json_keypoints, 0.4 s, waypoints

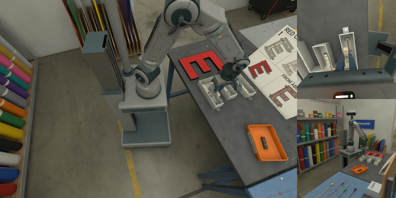R 448 -84 86, 0 0 -100, -98 -20 0, 13. Base. Camera 75 -504 749, -2 50 -86, 100 -4 -5
{"arm": {"points": [447.5, -84.2, 205.6, 463.7, -80.8, 85.6, 431.6, -87.3, 85.6]}, "base": [0.0, 0.0, 0.000]}

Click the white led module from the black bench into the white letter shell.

{"arm": {"points": [442.6, -106.2, 161.5, 452.3, -103.5, 41.5, 433.1, -109.2, 41.5]}}
